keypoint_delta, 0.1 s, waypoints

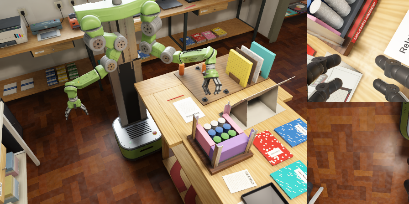R -646 1266 1177, -11 99 -7, 91 13 40, 126, tips 18 -74 147, 18 74 147, -18 74 147, -18 -74 147. L 325 1042 1120, 3 74 -67, -72 48 50, 44, tips 19 30 147, 18 -30 147, -18 -29 146, -18 30 147. Base. Camera 2070, -4 70 71, 100 6 0

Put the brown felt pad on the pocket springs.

R503498502499499499499501499t500500500i500500500m500500500r500500500 L504502502496501502502497498t500499500i500500500m500500501r500500500 B493521500
